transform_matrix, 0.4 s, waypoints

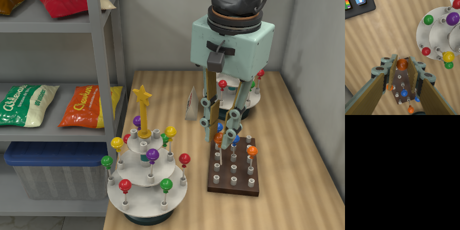R 647 -551 246, 3 2 -100, 56 83 3, 25. Base. Camera 63 -458 704, 82 1 -58, 1 -100 0
matrix: -0.826 0.563 0.033 0.647 0.563 0.826 0.017 -0.551 -0.017 0.033 -0.999 0.246; gripper: 0.025
base: 0.000 0.000 0.000

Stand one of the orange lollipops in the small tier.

matrix: -0.825 0.564 0.042 0.612 0.565 0.824 0.037 -0.436 -0.014 0.054 -0.998 0.332; gripper: 0.024
